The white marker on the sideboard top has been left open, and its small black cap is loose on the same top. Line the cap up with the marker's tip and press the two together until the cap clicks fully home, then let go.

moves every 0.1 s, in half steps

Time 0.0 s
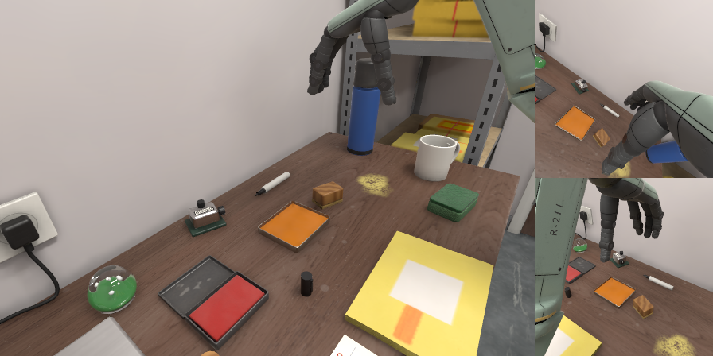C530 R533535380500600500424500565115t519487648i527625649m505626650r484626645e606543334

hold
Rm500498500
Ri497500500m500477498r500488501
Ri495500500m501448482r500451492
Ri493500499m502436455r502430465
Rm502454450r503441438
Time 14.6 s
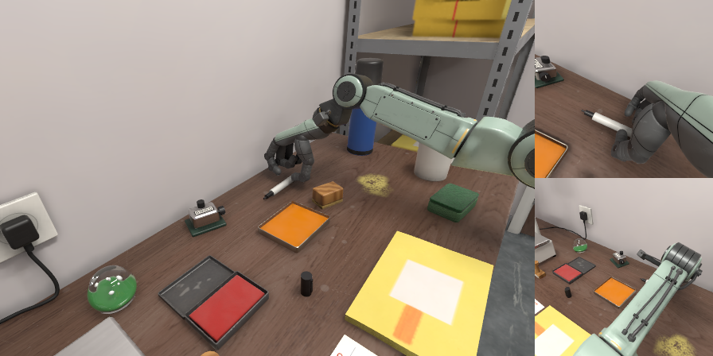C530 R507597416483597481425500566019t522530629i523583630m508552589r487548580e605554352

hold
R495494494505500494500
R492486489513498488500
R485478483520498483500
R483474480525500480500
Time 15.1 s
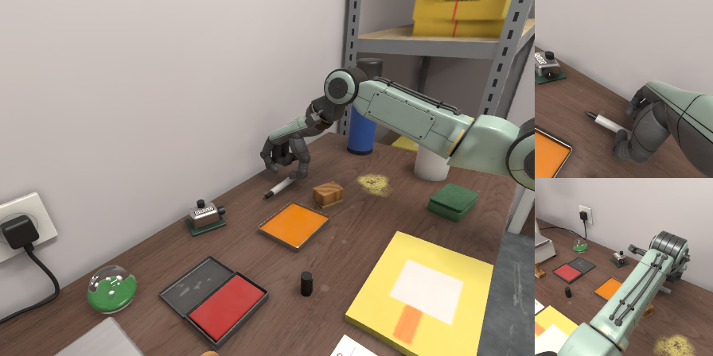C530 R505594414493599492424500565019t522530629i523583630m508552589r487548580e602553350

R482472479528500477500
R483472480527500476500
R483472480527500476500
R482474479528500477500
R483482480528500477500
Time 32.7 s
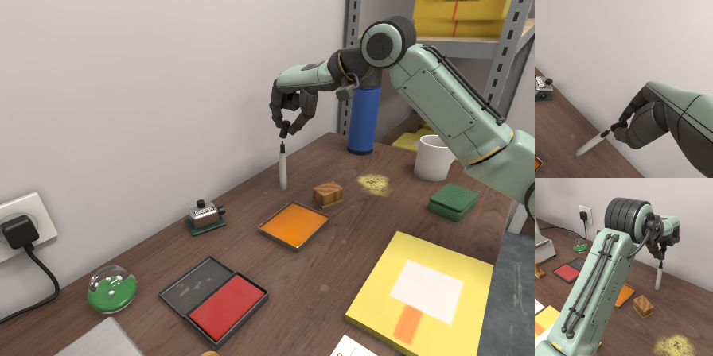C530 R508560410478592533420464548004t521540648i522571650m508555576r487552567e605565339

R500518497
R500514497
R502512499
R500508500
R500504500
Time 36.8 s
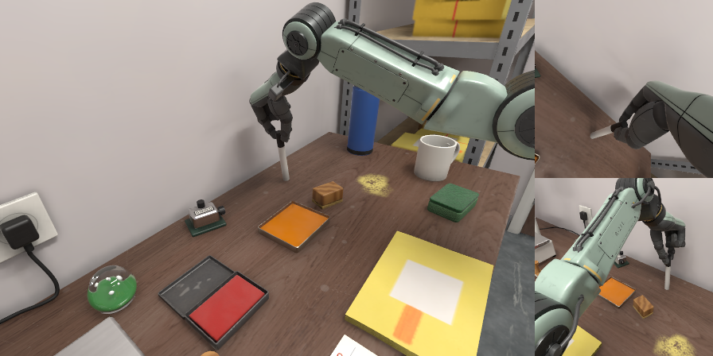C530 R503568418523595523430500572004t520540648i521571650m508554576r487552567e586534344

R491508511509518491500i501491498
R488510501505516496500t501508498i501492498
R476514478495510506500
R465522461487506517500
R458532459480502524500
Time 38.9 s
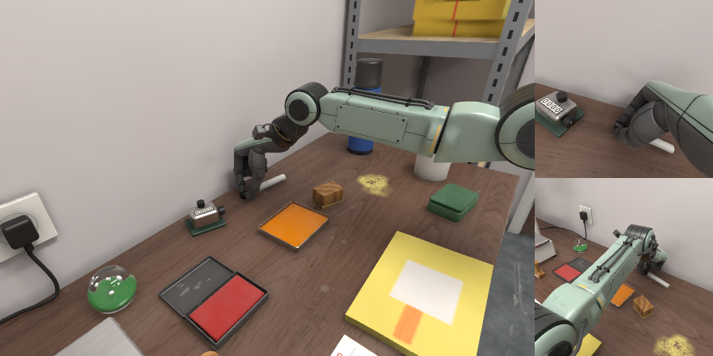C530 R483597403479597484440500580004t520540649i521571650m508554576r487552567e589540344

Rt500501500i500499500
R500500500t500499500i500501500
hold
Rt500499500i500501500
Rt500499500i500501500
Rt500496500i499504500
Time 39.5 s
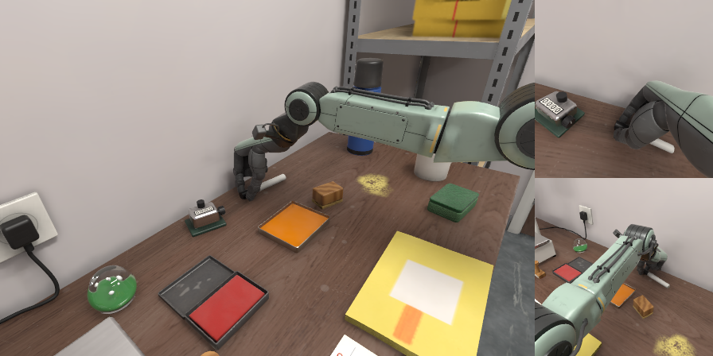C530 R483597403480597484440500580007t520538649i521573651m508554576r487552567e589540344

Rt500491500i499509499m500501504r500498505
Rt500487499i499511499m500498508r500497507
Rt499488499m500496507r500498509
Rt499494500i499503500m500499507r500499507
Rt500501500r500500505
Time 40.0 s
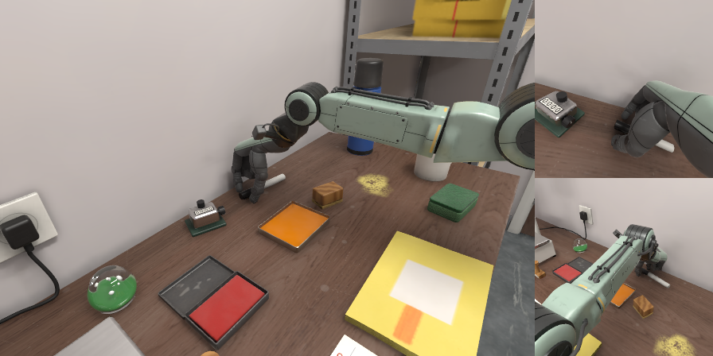C530 R483597403480597484440500580025t519524648i520585650m508552584r487549577e589540344

Rt500504500m500501504
Ri500498500m500500503
Rt500506499i501495499m499500500r500500499
Rt500507499i501493498m500500496r500500496
R500496500i501494499
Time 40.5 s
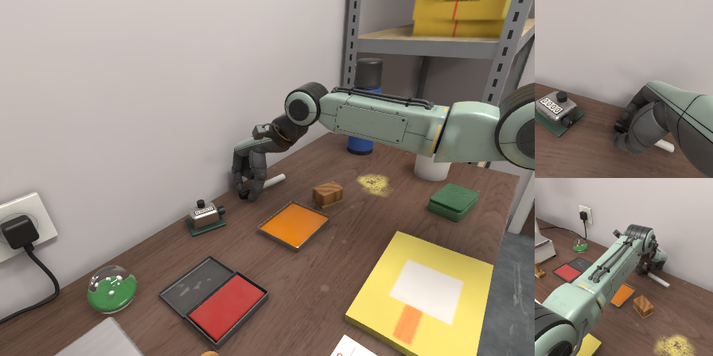C530 R483597403480597484440500580016t520531647i521580649m508553586r487549578e589540344

R500484500t500496501i499504501m500500503r500500502
R502468499t500495502m500499504
R503446498t500496501
R508430494i500501500m500500502
R521428487
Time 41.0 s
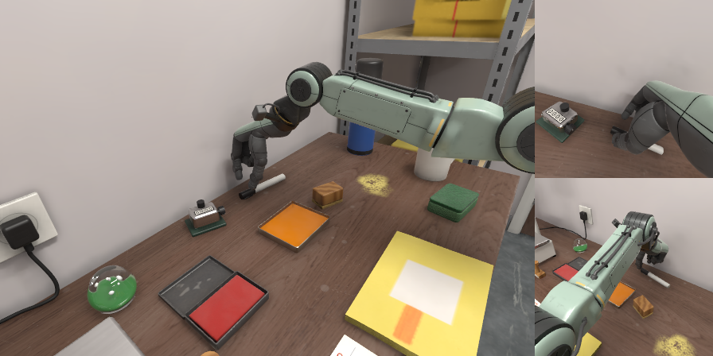C530 R484586402479597484440500580020t520529649i520584650m508552589r487549579e590542344

R531434482500498500500
R533440481
R531448482
R524464485
R512480493
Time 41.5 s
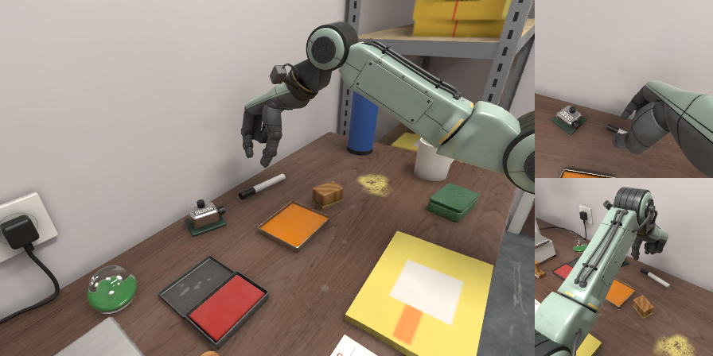C530 R492571397479597485440499580020t520529648i520584650m508552590r487549579e593549342

R505492496
hold
hold
hold
hold
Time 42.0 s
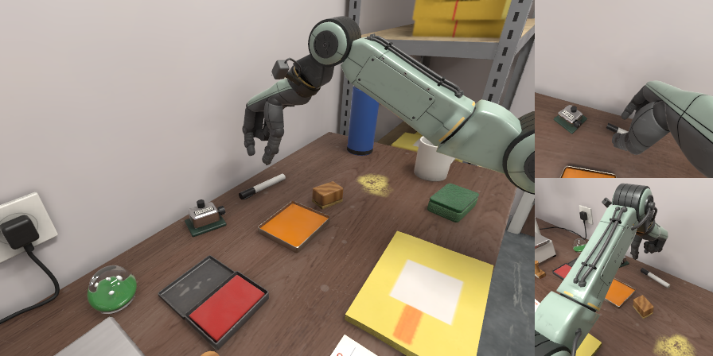C530 R492570397479597484439500580020t520529648i520584650m508552590r487549579e593549342

hold
hold
hold
hold
hold
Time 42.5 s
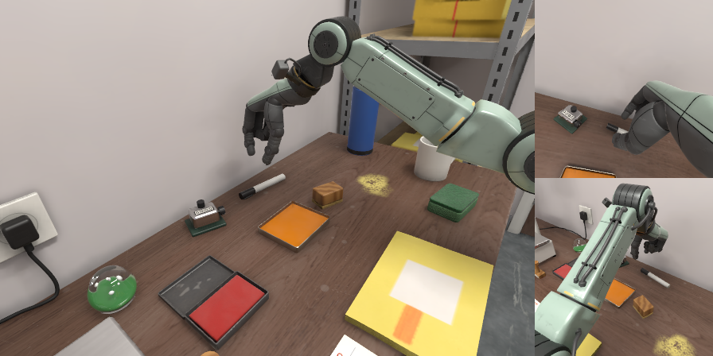C530 R492570397479597484439500580020t520529648i520584650m508552590r487549579e593549342

done
